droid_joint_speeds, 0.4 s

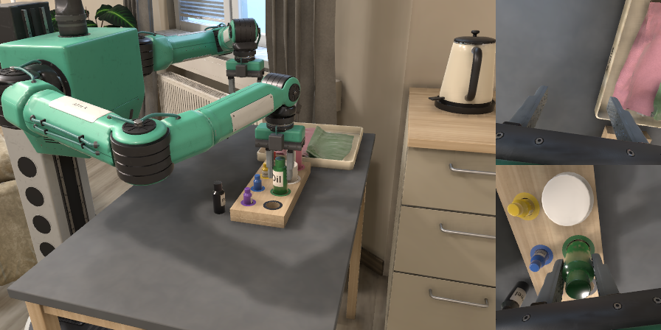R joints 83 21 -82 88 -96 96 -23, 618 -45 884, 0 0 -100, 100 0 0, 35. L joints 84 70 -70 131 98 -102 -29, 417 313 964, 0 0 -100, 100 0 0, 79. Torso joints 542. Base. Camera 863 -1016 1355, -29 87 -41, 95 31 -4

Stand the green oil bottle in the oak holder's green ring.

[-0.02, 0.00, -0.01, -0.01, -0.02, -0.02, -0.01, 0.73, 0.00, 0.00, 0.00, 0.00, 0.00, 0.00, 0.00, 0.28, 0.000, 0.000, 0.000, 0.000]
